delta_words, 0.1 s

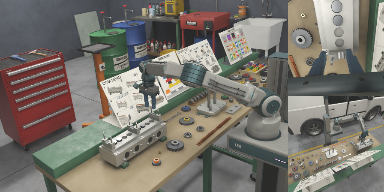R -26 694 1467, 0 100 -1, -72 0 69, 42. Base. Camera 906, -4 40 92, 100 9 0

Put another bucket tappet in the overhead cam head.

R right 56 up 6 away 39 tipaway 0 B500500500
